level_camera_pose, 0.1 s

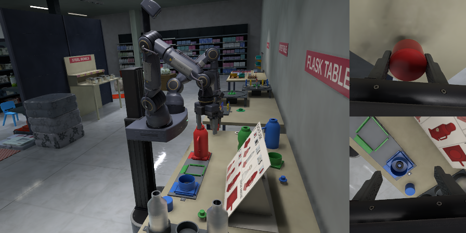R 123 382 989, 0 100 0, 61 0 -79, 90. L 271 626 1649, 0 100 0, -96 0 -30, 55. Base. Camera 690, -2 30 95, 100 6 0
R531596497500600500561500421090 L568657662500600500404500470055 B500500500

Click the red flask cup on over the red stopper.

L563649652500600500404500471045
